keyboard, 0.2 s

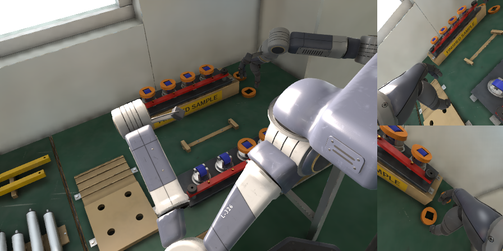R 186 691 999, 0 100 1, -50 0 87, 68, tips 15 5 125, 24 88 125, 6 88 126, -10 40 66, -21 39 60. L -164 607 578, 0 100 0, 26 0 -97, 66, tips 15 -6 125, 24 -87 126, 6 -88 125, -10 -40 66, -22 -39 60. Base. Camera 760, -6 68 73, 100 8 0

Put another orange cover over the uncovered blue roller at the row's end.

R> f20 s1 L> x1
